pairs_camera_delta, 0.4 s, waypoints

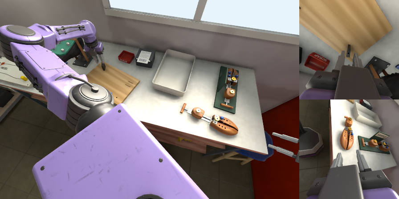R 546 181 548, -61 -23 76, 25 -96 -8, 45. L -326 -255 820, 0 48 88, -100 1 -1, 27. Base. Head 48 61. Camera 703, 0 -48 -88

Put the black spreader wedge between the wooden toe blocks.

R: position x=+0 y=+0 z=+0 | L: position x=+1 y=+19 z=+35 rotation rx=-0.1 ry=-1.5 rz=-2.7 | base forward=+0 left=+0 turn_left=+0.0 | head pan=-0.1 tilt=+0.0
